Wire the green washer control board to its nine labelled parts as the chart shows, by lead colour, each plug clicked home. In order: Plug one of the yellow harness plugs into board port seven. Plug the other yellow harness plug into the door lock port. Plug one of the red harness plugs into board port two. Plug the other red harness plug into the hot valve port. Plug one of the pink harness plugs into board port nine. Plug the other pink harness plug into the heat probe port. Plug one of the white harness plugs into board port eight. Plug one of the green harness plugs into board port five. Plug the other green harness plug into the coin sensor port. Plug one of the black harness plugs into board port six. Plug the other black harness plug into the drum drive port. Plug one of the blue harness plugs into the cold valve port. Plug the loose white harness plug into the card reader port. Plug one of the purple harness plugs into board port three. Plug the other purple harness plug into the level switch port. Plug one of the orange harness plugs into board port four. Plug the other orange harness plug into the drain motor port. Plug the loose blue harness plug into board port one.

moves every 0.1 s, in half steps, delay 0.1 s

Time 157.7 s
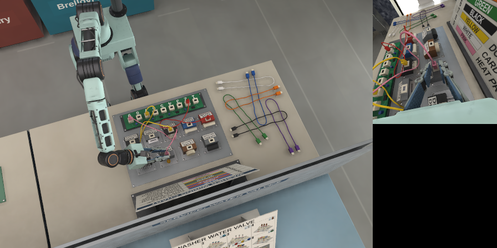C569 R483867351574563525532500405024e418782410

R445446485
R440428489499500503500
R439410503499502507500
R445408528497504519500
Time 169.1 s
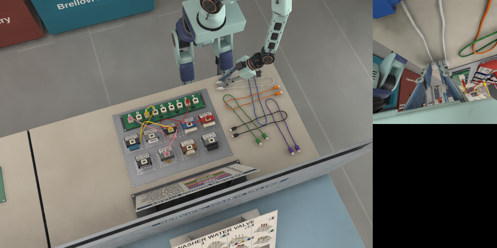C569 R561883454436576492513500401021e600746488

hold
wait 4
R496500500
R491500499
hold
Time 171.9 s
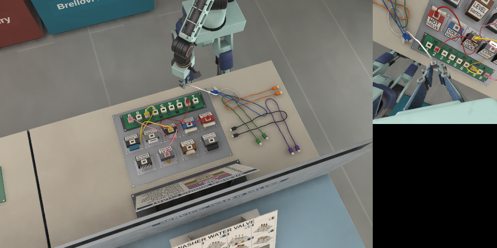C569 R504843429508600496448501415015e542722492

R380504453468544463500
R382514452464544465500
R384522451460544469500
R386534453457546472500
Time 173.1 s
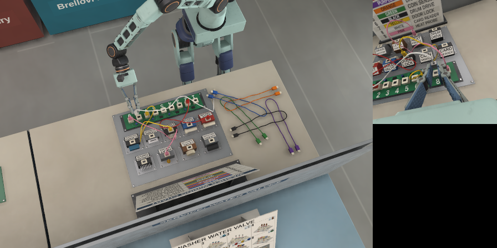C569 R450864407525563426405500468015e490754474

hold
hold
R502500499
hold
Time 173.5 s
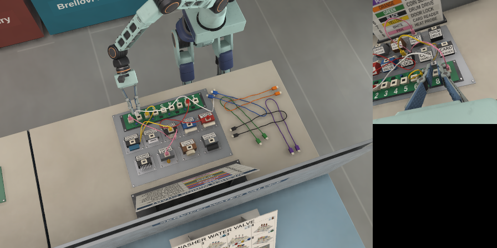C569 R451865407524563426405500469015e489755473

R502504499
R503508501
R503510503500498500500
R504510505
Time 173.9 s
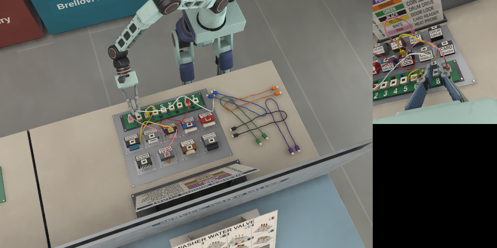C569 R451866407524563426405500469015e489755473

R506510504
R505510502499500503500
R503510503
R503510503
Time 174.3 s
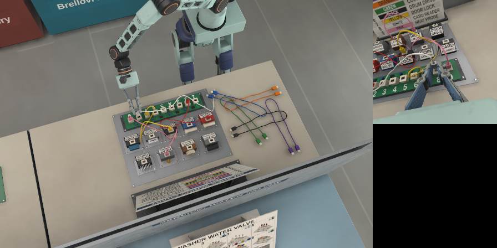C569 R452869407524563426405499468015e489756473

R503510503500498500500
R501510502
R500510500
R500510500
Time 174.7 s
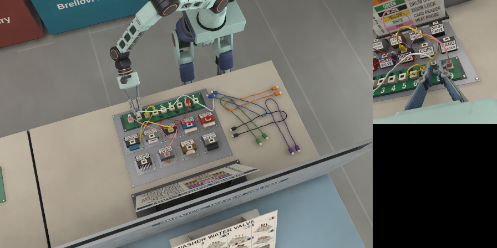C569 R452871408525563426406499467015e488757473

R501508502
R499506503
hold
R499502496
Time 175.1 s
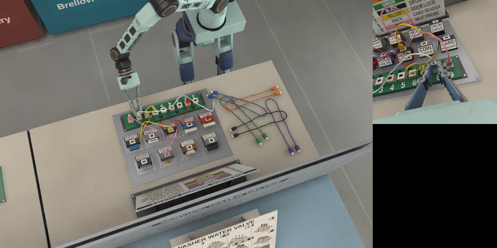C569 R452872408525563426406499467015e487758472

hold
R501502497
R504504499
hold
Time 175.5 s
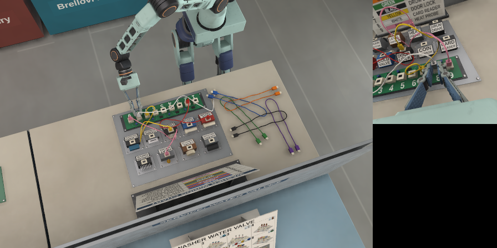C569 R452873408525563426406499467015e487759472

R503504501
R501506502
R501508502
R500512500
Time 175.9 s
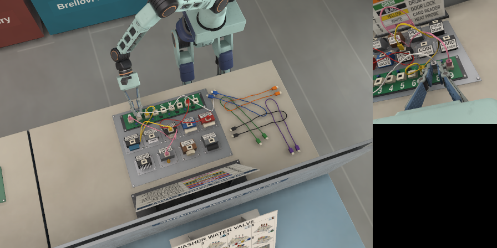C569 R452873408525562426406498467015e487759472

R501514502
R501514502
R501514502
R501516502
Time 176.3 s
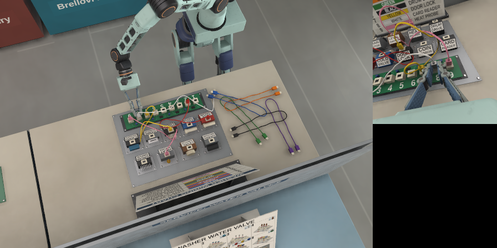C569 R452874408525562426406498467015e486760472

R501518502
R501520502
R501522502
R501524502
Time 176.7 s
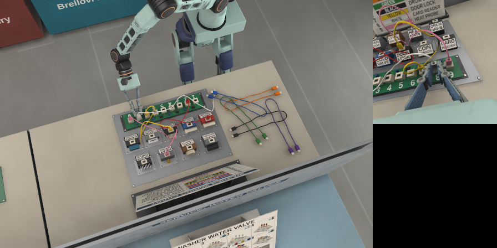C569 R452875408525562425406498467015e485760472

R501522502
R501526502
R501530502
R499502498502500499500
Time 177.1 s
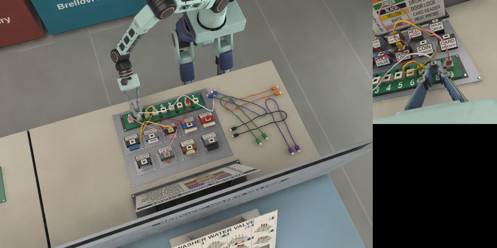C569 R452875408525561425406498467015e485761472

R500502500504500500500
hold
hold
R500504500
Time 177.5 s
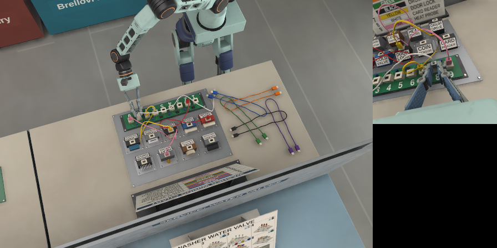C569 R452875408525562425406498467015e485761472

hold
R500500500
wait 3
R500500500500500500510
R500500500500500500509
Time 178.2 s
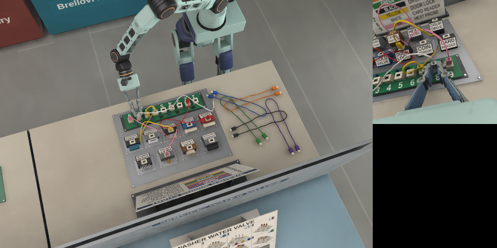C569 R452875408525562426406499467015e485761472

hold
hold
R499500503
R495490515503500501500
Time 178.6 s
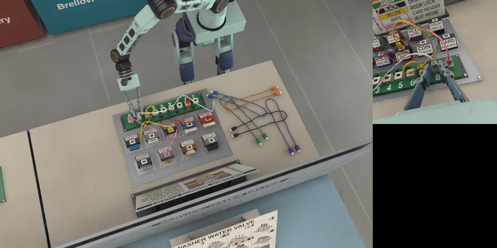C569 R452875408525562426406499467024e485760472

R491476532
R487454548
R486434557500500500540
R500412554503494501540
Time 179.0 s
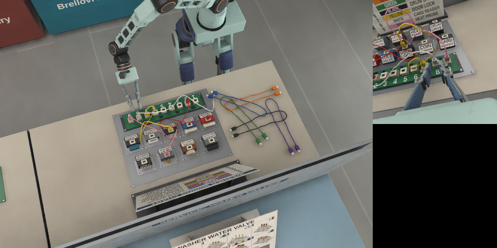C569 R450868416524563426406498467024e487756475

R521396543504486500540
R554402528510472503540
R586416515516458507540
R607438505519448510540
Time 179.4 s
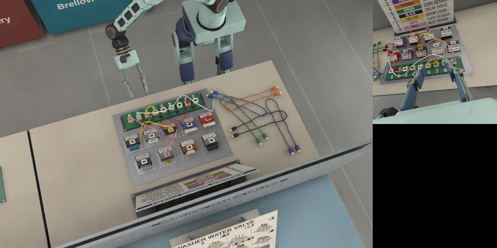C569 R457847424532567434411498454065e496742483

R617454503519444510540
R623466505520442512539
R626476508519442514500
R631484506515442516500
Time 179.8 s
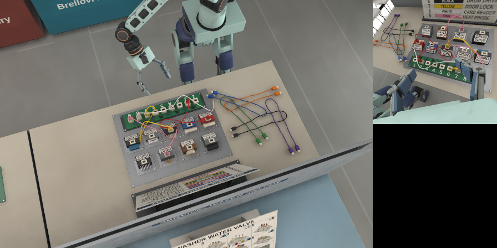C569 R482838426547579460436499423122e512732485

R631492506512442519500
R630500508510444520500
R628506509510444520500
R627512510507444519500
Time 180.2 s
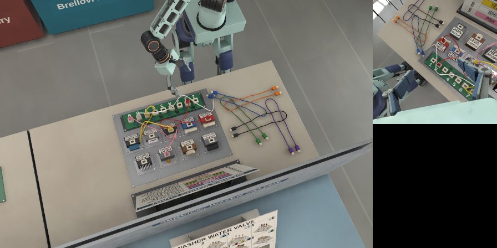C569 R510836428546588487473500404125e527725489

R624520509504446520500
R623532511502446521500
R617542512499448520500
R597552511498458516500
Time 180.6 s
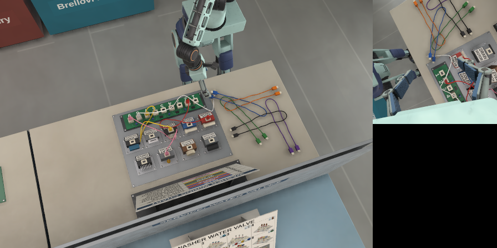C569 R537842430532594506514501401125e538723492

R572556508498470512500
R541552505498484505500
R518542502498494501500
R504522500
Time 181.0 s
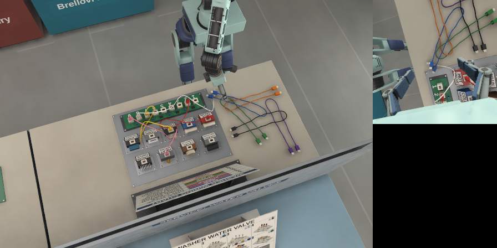C569 R550853431523597510533502406125e544724487

hold
R501500502
hold
R500500500500500500460
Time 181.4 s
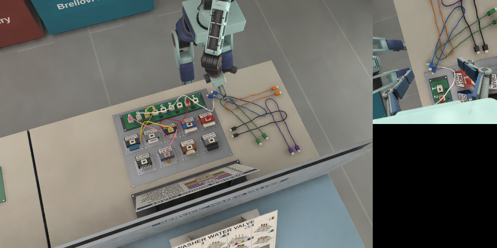C569 R551855431524597510533501406125e544725486

R507488491499494503460
R517476478499486507460
R535472463493468514460
R548476448487450522460
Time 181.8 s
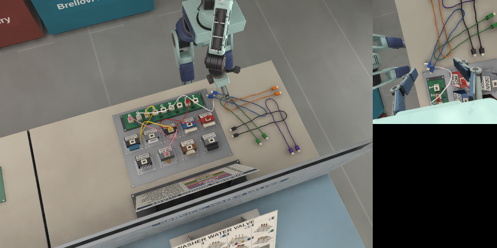C569 R553852428519598510540502408100e545725486

R558482436481436527460
R566490428474428527460
R567496426471426524460
R567500426467426520500
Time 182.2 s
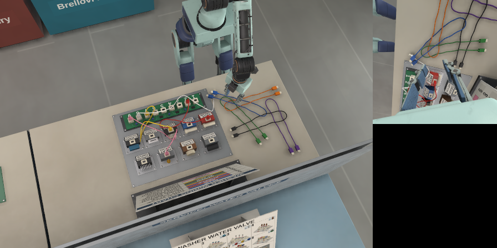C569 R567848414498600499578501438043e553726485

R566508427463426515500
R562512428461428509500
R561520426460426503500
R558530425461426498500
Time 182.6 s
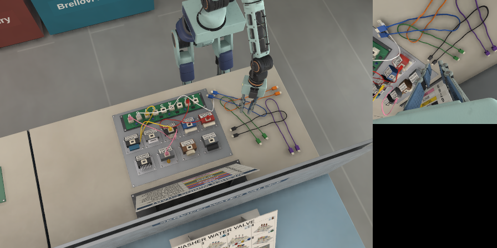C569 R581850398496595470599500489024e560728484

R552542425461428494500
R547552430461430490500
R538562440469438487500
R528566452475450486500
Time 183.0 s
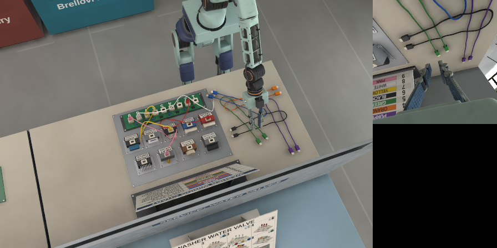C569 R593860383522584450591500541025e556733473

R518560469485470489500
R509556486493486494500
R503542492497496497500
R499530496
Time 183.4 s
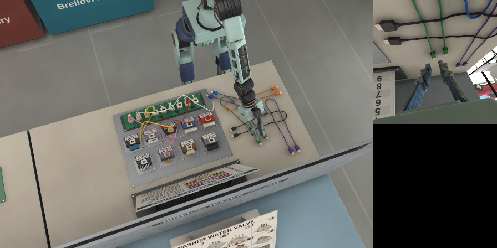C569 R597873377537578449581500558024e546745457

R497516499
hold
hold
R500500500
R502504499500502500500
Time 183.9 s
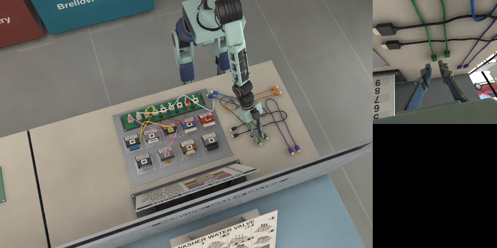C569 R597876377537577448581500558024e547748455

R505508496500504500500
R507510495500506500500
R505510496500506500500
R503508497498506501500
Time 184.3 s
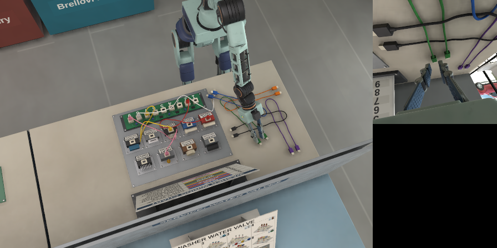C569 R598877376536577447583499556024e551749454

R502510499
R503510501
R497512499
R500510500
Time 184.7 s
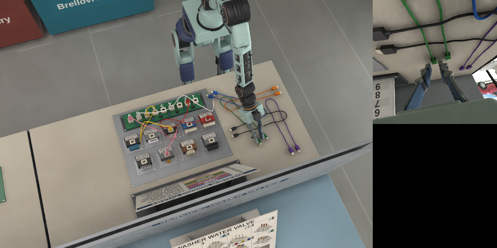C569 R598879376534577446584500554024e555750454

R502510499
R500510500
R500508500
R500506500
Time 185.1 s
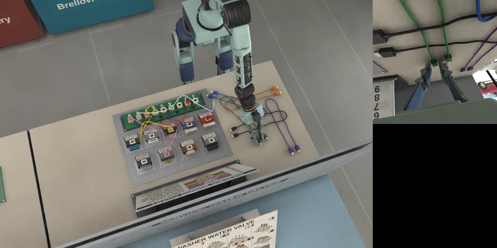C569 R598881375534577446584500554024e555751453

R500506500
R500506500
R500504500
R500500500
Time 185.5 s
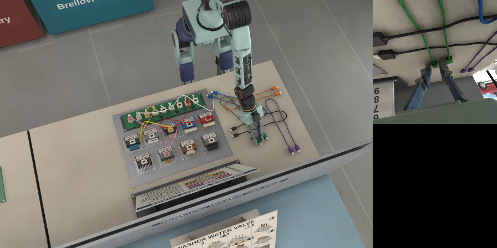C569 R598882376535577446584500554025e556752452

hold
hold
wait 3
R499500503
R499500503500500500476
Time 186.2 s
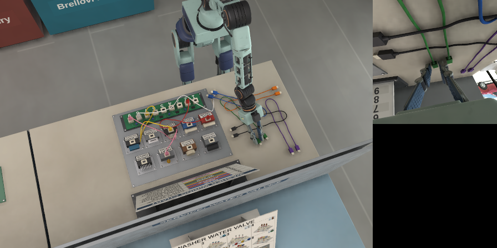C569 R598882376534577446584500554024e556752452

hold
R500500500
hold
hold
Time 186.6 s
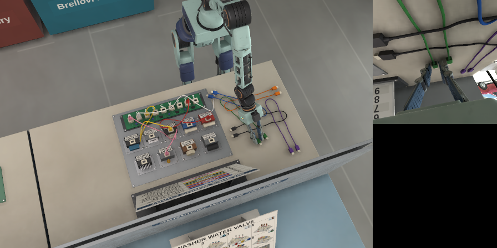C569 R598882376534577446584500554024e556752453

hold
hold
hold
R500496500
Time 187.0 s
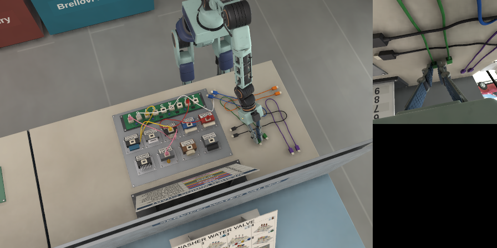C569 R598882376534577446584500554015e556752453

R500478500
R499452498
R500424496499500498500
R500400494497502497500
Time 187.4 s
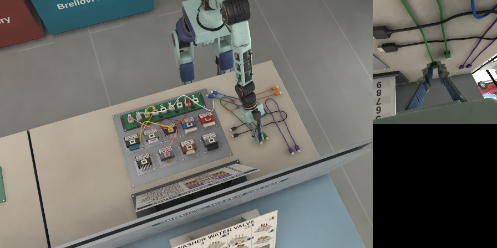C569 R598875376534577446584500554015e554748455

R500382489494504496500
R500372485491504493500
R501370480488504492500
R502370478486506491500
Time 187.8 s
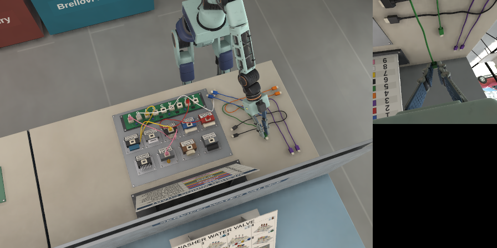C569 R598849373536572440586500551015e547736467

R503372475484508491500
R502372471481508490500
R503372469481508490500
R503372469481508490500
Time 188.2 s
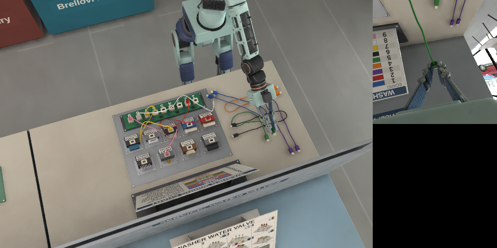C569 R598821367536561430589500546015e543728480

R503372469479508491500
R503374471479510491500
R503372469479510491500
R503372471479508491500
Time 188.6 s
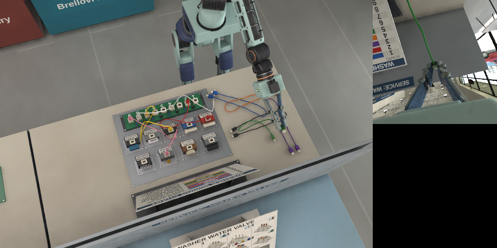C569 R599793361535548420592500540015e544723490

R502372471481508490500
R500370474482508492500
R501370476483508494500
R500372478483506496500
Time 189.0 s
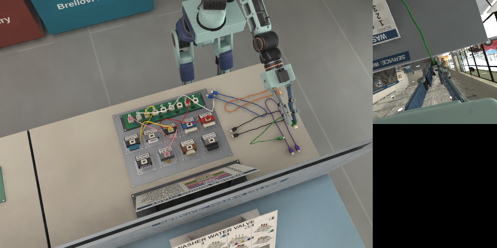C569 R600765355533535412594499535015e547721496

R500382485488504496500
R497396488492504497500
R499414492495502498500
R502430495
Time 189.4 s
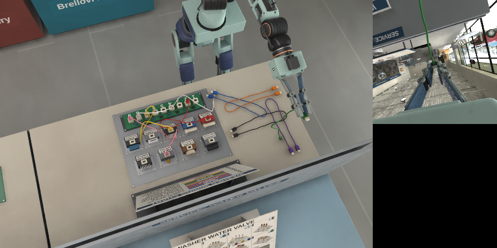C569 R600741352531527409595500532015e548720498

R501446497
R499462498
R500482500
hold
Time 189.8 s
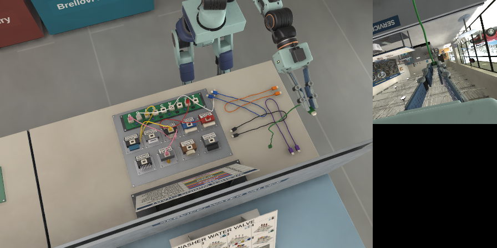C569 R600730351531527409595500532015e547721497

hold
R500500500
hold
hold
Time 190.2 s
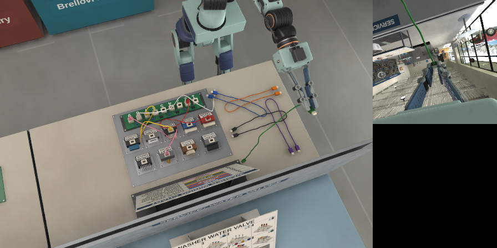C569 R600730351531526409595500532015e547721497

hold
hold
hold
hold
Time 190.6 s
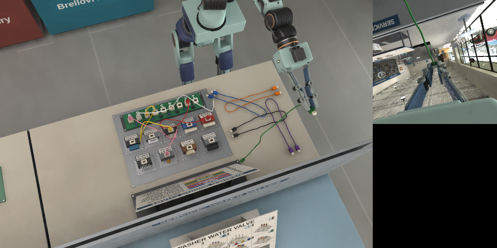C569 R600730351531526409595500532015e547721497

hold
hold
hold
hold
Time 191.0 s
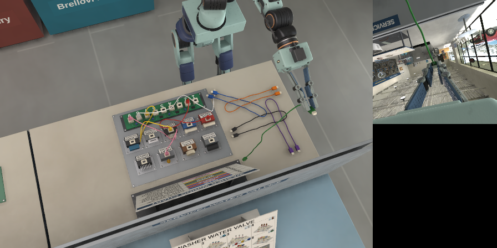C569 R600730351531526409595500532015e547721497

hold
hold
hold
hold
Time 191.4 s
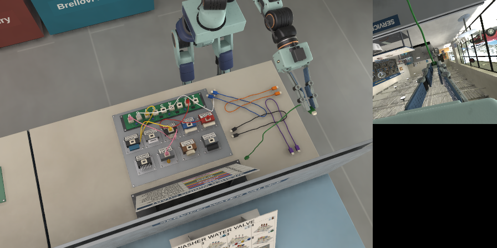C569 R600730351531526409595500532015e547721497

hold
hold
hold
hold
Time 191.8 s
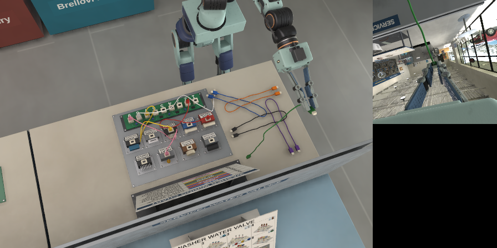C569 R600730351531526409595500532015e547721497

hold
hold
hold
hold
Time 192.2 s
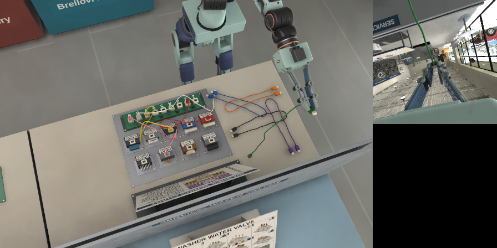C569 R600730351531526409595500532015e547721497

hold
hold
hold
hold
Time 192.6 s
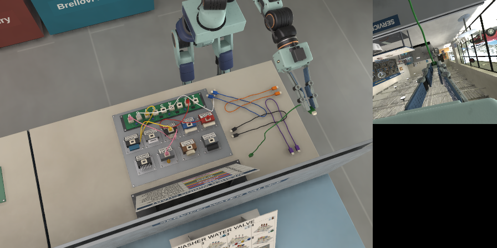C569 R600730351531526409595500532015e547721497

hold
hold
hold
hold
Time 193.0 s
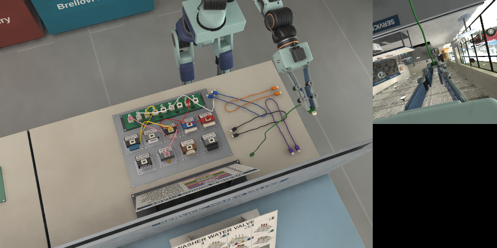C569 R600730351531526409595500532015e547721497

hold
hold
hold
hold
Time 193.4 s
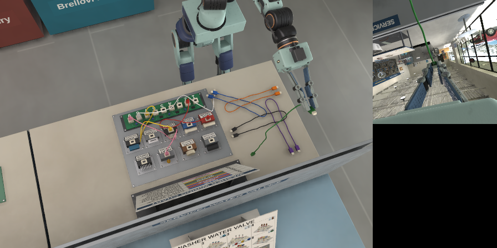C569 R600730351531526409595500532015e547721497

hold
hold
hold
hold
